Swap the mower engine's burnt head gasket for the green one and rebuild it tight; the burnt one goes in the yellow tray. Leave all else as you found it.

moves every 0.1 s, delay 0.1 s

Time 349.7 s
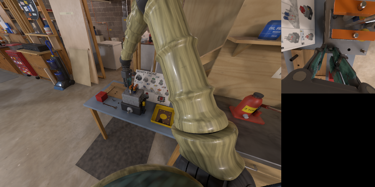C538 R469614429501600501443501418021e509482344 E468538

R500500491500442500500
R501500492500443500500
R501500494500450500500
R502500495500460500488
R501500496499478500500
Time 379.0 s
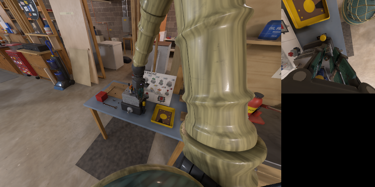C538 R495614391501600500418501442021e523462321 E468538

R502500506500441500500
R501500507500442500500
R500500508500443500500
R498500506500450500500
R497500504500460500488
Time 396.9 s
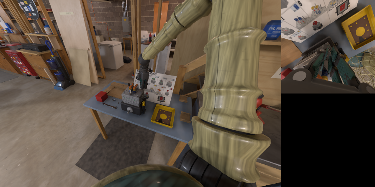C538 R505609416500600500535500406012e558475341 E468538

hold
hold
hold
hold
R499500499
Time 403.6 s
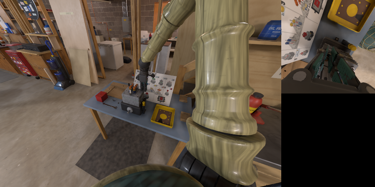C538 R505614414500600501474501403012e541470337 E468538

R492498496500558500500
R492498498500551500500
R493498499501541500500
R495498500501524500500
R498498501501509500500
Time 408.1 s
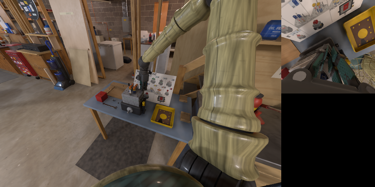C538 R505614416500600501529501404012e557476343 E468538

R497499493500559500500e446484481
R496498493500560500500e445488482
R494498495500560500500
R493498496500558499500
R493498498500551500500
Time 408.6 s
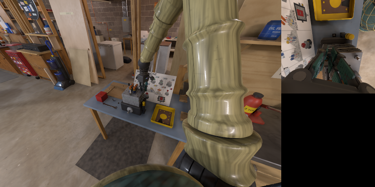C538 R504614412500600501427500432012e530469334 E468538

R494498499501537500510
R499498501501499500509
R504499502500461500500
R508501504500445500500
R507501506500442500500
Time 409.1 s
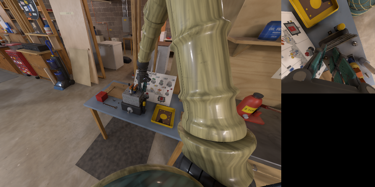C538 R503614412501600501408501461021e524468332 E468538

R503500506500441500500
R502500506500441500500
R502500507500442500500
R500500508500444500500
R497500507500450500500
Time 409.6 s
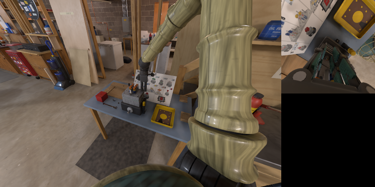C538 R505614415500600501506501400021e552474341 E468538

R497500504500460500488
R498500501501478500500
R499499500
R498499500500500500500
hold
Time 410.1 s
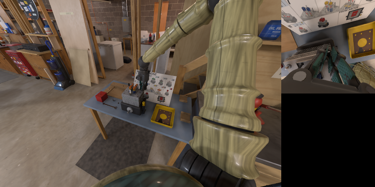C538 R504614417500600501561501421013e565480346 E468538

R499499500500501500496
hold
hold
hold
R500499497500525501500
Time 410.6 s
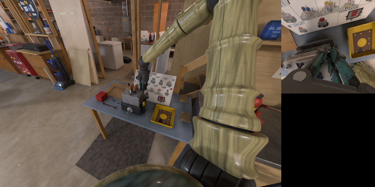C538 R505614418500600501561500421012e565480346 E468538

R502499494500550501500
R500499492501558500500
R499499492500559499500
R497498493499560499500
R495498493500560500500
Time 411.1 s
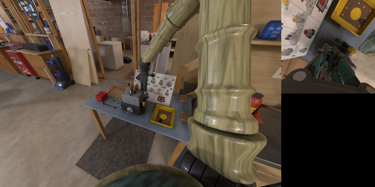C538 R505614414500600501475501403012e548472339 E468538

R494498494500560500500
R493498496500559500500
R493498498500552500500
R494498499501537500510e461501488
R499498501501499500509
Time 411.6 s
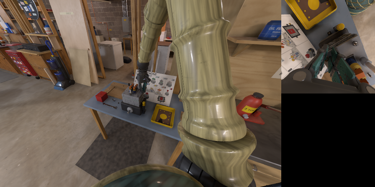C538 R503614411501600500404501472012e521469331 E468538

R504499502500462500500
R508500504500445500500
R508500506500442500500
R504500506500442500500
R501500506500442500500
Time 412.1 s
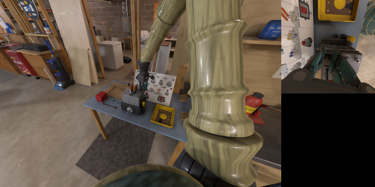C538 R505614413500600501452501412021e535469335 E468538

R501500507500441500500
R500500508500443500500
R498500507501450500500
R497500504501460500488
R497500501500478500500
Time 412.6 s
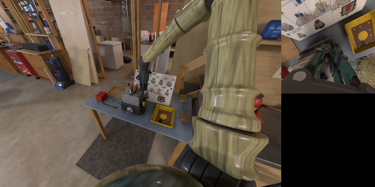C538 R505614417500600501551501414021e561478344 E468538

R499500499500498500500
R501500497500524500500
R502500494500547500500
R501499492500557500496
R499499492500559500500
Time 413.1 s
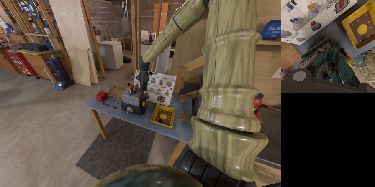C538 R505614416500600501529501404012e558476343 E468538

R498499493500559499500
R496499493500559499500
R494499494500559500500
R493498496500557500500
R493498497500550500500
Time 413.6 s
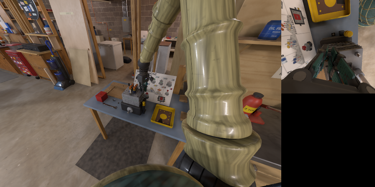C538 R504614412500600501419501441012e531469334 E468538

R495498499500536500510
R500498501500498500509
R505499503500461500500
R506499505500444500500e548500513
R506499506501440500500e551504514
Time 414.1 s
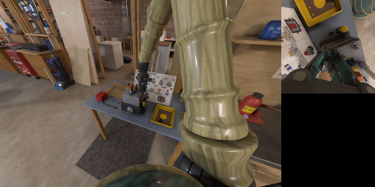C538 R504614412501600500418501443012e524469332 E468538

R504499507501439500500
R503500506500440500500
R501500507500441500500
R499500508500443500500
R498500507500450500500
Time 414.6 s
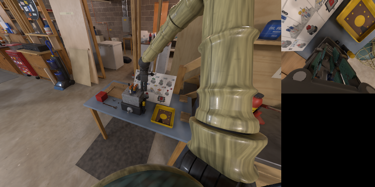C538 R505614416500600501517501401021e552474341 E468538

R497500505500460500488
R498500502500478500500
R499500499500497500500
R500500497501524500500
R501500494501547500500
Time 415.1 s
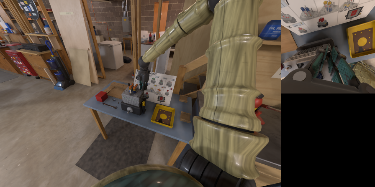C538 R505614417500600501555501417014e565480346 E468538

R500500492500557500494
R499499492500560500500
R497499492500560500504
R496499493500559500500
R494499494500559500500
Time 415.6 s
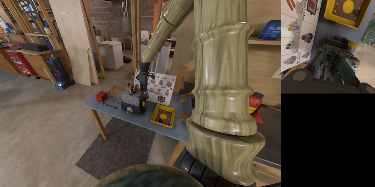C538 R505614413500600501463501407014e542471337 E468538

R493499496500558500500
R493499497500551499500
R494499499501540499500
R496499500501523500500
hold
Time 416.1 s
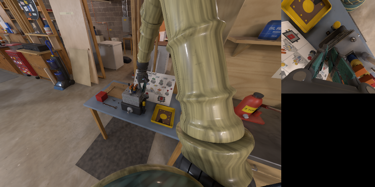C538 R502614411501600500401501483014e517469330 E468538

hold
R503499502501475500510
R506499503500450500508
R507500504500441500500
R506500506500441500500
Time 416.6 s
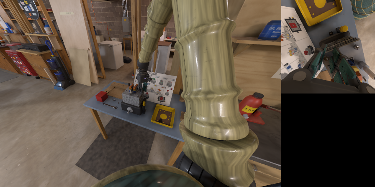C538 R504614412501600500418501442022e524469332 E468538

R503500506500441500500
R502500506500441500500e549511517
R502500507500442500500
R500501508500444500500
R498501507500450500500
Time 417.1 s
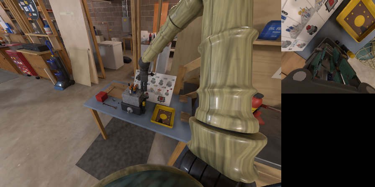C538 R505614416500600501517501401022e552474341 E468538

R497501504500460500488
R498501502501477500500
R499500500501497500500
R500500497500525500495
R501500494500547500500
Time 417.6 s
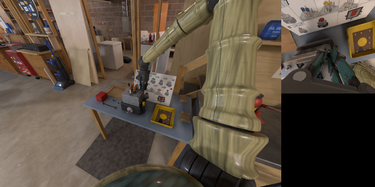C538 R505614417500600501555501417012e565480346 E468538

R500500492501557500500
R499500492501560500500
R497499492500560500500
R496499493500560500500
R494499495500559500500
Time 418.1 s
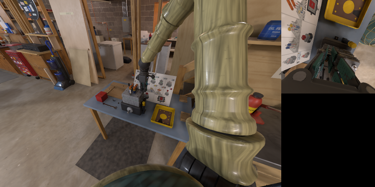C538 R505614413500600501453501412012e542471338 E468538

R493499496500558500500
R493499498500552500500
R494499500501538500510
R499499502501499499509
R504499503500462499500
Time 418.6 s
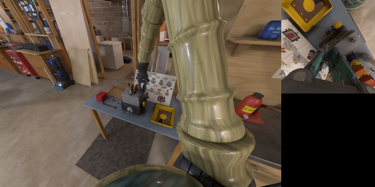C538 R503614411500600501403500477014e518469330 E468538

R508500504500446500500
R507500504500446501500
R503500503500458500500
R501500502500472499488
R500500501500487500500
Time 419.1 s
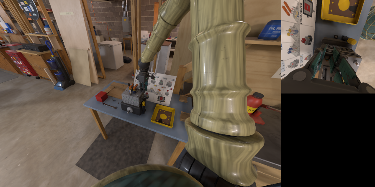C538 R505614413500600501455501410018e539470336 E468538

R500500501501498500500
R499500499501507500500
R499500499500513500496
R499500499500510500500
hold
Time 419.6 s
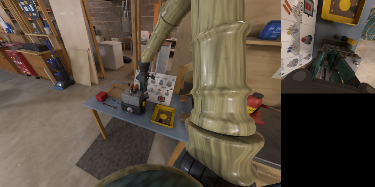C538 R505614413500600501453501411012e540470337 E468538

hold
R500500499500507500490
R499499498500512500500
R499499498500514500500
R499499498500513500500
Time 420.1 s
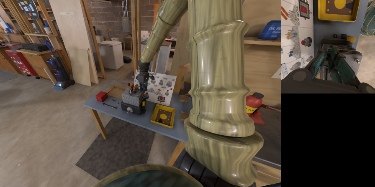C538 R505614413500600501441501419012e537470336 E468538

R499499498500513500500
R499499498500514500500
R499499498500514500500
R499499498500513500500
R498499499500513500500
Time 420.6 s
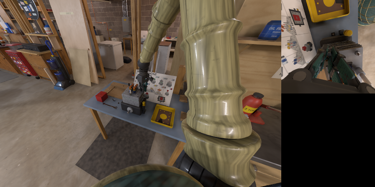C538 R504614412500600501424501435012e530469333 E468538

R498499499500513500500
R498499499500513500500
R498499499500513500500
R498499499500513500500
R498499499500513500500
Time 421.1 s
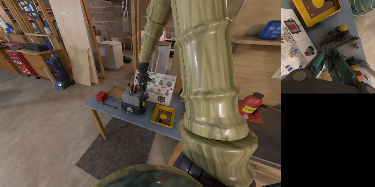C538 R503615411500600501409501458012e524469332 E468538

R498499499500513500500
R498499499500513500500
R498499499500513500500
R498499499500512500500
R499499499500508500500
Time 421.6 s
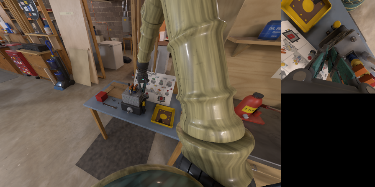C538 R502615411501600501402501482012e517469330 E468538

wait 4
R500498499
hold
hold
R503498500500475500510
R506498501500450500500
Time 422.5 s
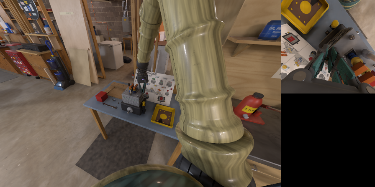C538 R502615411501600501401501487012e515469329 E468538

R507498503500441500500
R506500505500441500500e550505514
R503500506500442500500
R502500507500442500500
R501500507500441500500
